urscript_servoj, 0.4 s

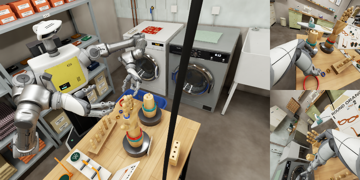R joints 65 31 -5 89 -108 82 -96, 658 -14 324, -10 95 -28, 95 0 -32, 104, tips 9 -10 133, 25 112 135, 7 113 135, -11 113 131. L joints 31 84 -20 128 -106 44 -90, 523 199 115, 16 -76 -63, -97 -24 4, 40, tips 12 -12 134, 16 -90 136, 7 -47 80, -11 -44 71. Torso joints 607. Base. Camera 1120 -190 728, -62 45 -65, 67 74 -12
servoj([1.1361, 0.5414, -0.0945, 1.5614, -1.8776, 1.4239, -1.6715]) # right
rq_move(0) # right
set_thumb([0.009, -0.010, 0.133]) # right
set_index([0.025, 0.112, 0.135]) # right
set_middle([0.007, 0.113, 0.135]) # right
set_ring([-0.011, 0.113, 0.131]) # right
servoj([0.5378, 1.4725, -0.3460, 2.2342, -1.8583, 0.7661, -1.5789]) # left
rq_move(156) # left
set_thumb([0.012, -0.012, 0.134]) # left
set_index([0.016, -0.090, 0.136]) # left
set_middle([0.007, -0.047, 0.080]) # left
set_ring([-0.011, -0.044, 0.071]) # left
set_torso([0.607])
set_base([0.000, 0.000, 0.0000])

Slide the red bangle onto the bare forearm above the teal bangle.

servoj([1.1360, 0.5413, -0.0946, 1.5605, -1.8776, 1.4236, -1.6721]) # right
servoj([0.2812, 1.5532, -0.3667, 2.2094, -1.6176, 0.4730, -2.0212]) # left
rq_move(110) # left
set_thumb([0.010, 0.000, 0.134]) # left
set_index([0.016, -0.102, 0.136]) # left
set_middle([0.007, -0.047, 0.081]) # left
set_ring([-0.011, -0.044, 0.072]) # left
set_base([0.000, 0.000, -0.0001])
